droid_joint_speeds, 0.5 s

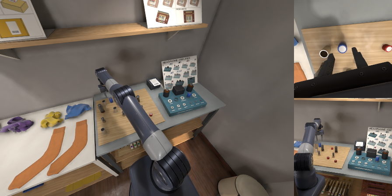R joints -16 77 13 0 87 4, 730 193 953, 5 1 -100, 21 -98 0, 48. Torso joints 540. Base. Camera 18 125 1567, 65 -26 -72, -37 -93 0

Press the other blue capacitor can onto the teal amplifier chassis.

[-0.01, 0.05, -0.03, 0.00, -0.03, -0.01, 0.57, 0.000, 0.000, 0.000, 0.000]
